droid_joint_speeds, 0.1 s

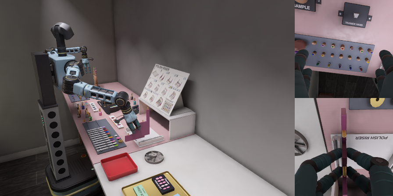R joints 99 120 -110 77 -80 61 52, 239 -716 869, 34 -5 -94, 14 99 0, 0, tips 19 -7 129, 19 9 131, -19 9 130, -19 -7 131. L joints 44 100 -36 118 -79 94 -68, 356 420 1017, 0 0 -100, 0 -100 0, 112, tips 19 66 131, 19 -66 131, -19 -66 131, -19 66 131. Torso joints 683. Base. Camera -332 -1659 1458, 54 77 -33, 82 -58 -1

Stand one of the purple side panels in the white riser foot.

[0.18, -0.47, -0.23, -0.55, 0.29, -0.08, -0.16, 1.00, 0.000, 0.000, 0.000, 0.000, 0.000, 0.000, 0.000, 0.000, 0.000, 0.000, 0.000, 0.000, 0.00, -0.02, 0.01, -0.01, -0.01, 0.01, 0.01, 0.00, 0.000, 0.000, 0.000, 0.000, 0.000, 0.000, 0.000, 0.000, 0.000, 0.000, 0.000, 0.000, 0.000, 0.000, 0.000, 0.00]
